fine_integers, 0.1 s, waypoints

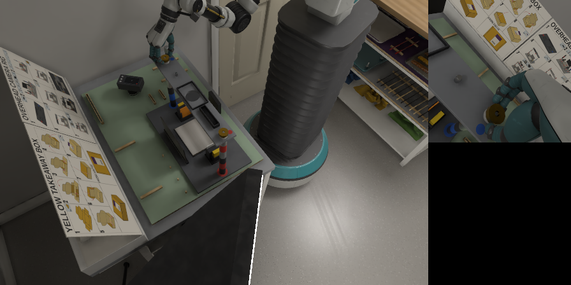R 583 -311 1109, 0 -1 -100, 100 1 0, 32, tips 16 23 125, 23 69 125, 6 70 126, -10 41 58, -22 40 53. Base. Camera 1110 427 1948, -38 -36 -85, -68 74 -1
58334,-31083,110867,22117,22286,-137,3192,1574,2296,12455,2345,6950,12494,646,7026,12554,-992,4099,5828,-2215,4039,5324,0,0,0

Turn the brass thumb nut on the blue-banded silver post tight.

58331,-31041,110886,12726,28751,2,2993,1497,2602,12453,2347,6824,12561,647,6852,12555,-993,4015,6425,-2107,3961,5832,-10,-6,-7
